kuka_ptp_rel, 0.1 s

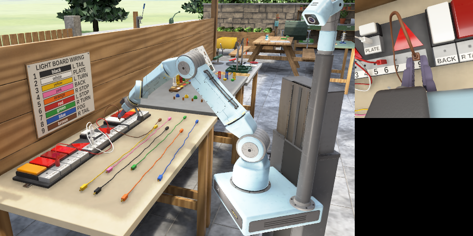R joints 40 38 -12 87 41 23 -57, 544 -492 939, 53 -39 -75, -58 -81 1, 12. Torso joints 427. Base. Camera 631 1047 1460, -23 -91 -33, -97 24 0

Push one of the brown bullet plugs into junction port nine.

PTP_REL {A1 0.37, A2 0.50, A3 0.50, A4 -0.18, A5 0.43, A6 -0.42, A7 -0.38}
GRIP(0.0)
